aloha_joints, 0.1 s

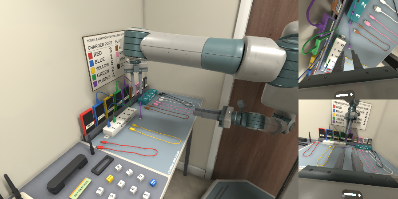R joints -4 5 -78 123 -73 -67 -123, 372 133 113, 96 27 -10, 28 -96 1, 26. L joints 96 31 -105 74 -80 87 9, 697 255 161, -11 7 -99, -54 -84 0, 27. Torso joints 727. Base. Camera 7 815 569, 64 -61 -46, -69 -72 -1
[1.679, 0.539, -1.841, 1.292, -1.400, 1.518, 0.150, 0.21, -0.065, 0.085, -1.355, 2.146, -1.278, -1.164, -2.153, 0.20, 0.727, 0.000, 0.000, 0.000]

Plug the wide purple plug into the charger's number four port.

[1.621, 0.409, -1.916, 1.164, -1.422, 1.656, -0.079, 0.21, -0.065, 0.085, -1.355, 2.146, -1.277, -1.164, -2.153, 0.20, 0.727, 0.000, 0.000, 0.000]
